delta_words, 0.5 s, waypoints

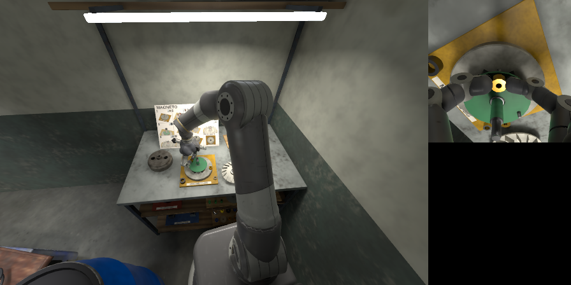R -136 684 531, 0 100 0, 41 0 91, 15, tips 0 -21 157, 30 119 162, 0 17 159, -30 119 162. Camera 752, 0 70 71, 100 0 0

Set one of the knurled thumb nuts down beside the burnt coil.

R right 1 up 1 cw 18 close 14t500508497i500485510m500487494r500485510
